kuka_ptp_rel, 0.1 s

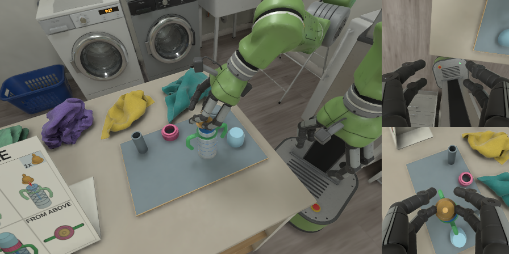R joints -5 -15 59 73 121 110 -87, 577 -257 188, 43 -36 -83, -64 -77 0, 28, tips 18 -22 146, 18 22 146, -18 23 146, -18 -23 147. L joints -27 -13 71 56 120 149 -136, 454 2 165, 0 -1 -100, -22 -98 1, 67, tips 18 42 147, 18 -41 147, -18 -41 147, -18 42 147. Torso joints 786. Base. Camera 802 7 563, -38 -51 -77, -75 66 -7

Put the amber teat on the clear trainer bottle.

R: PTP_REL {A1 -0.11, A2 -0.82, A3 -0.24, A4 0.67, A5 0.18, A6 -0.44, A7 0.46}
R: GRIP(28.0)
L: GRIP(68.0)
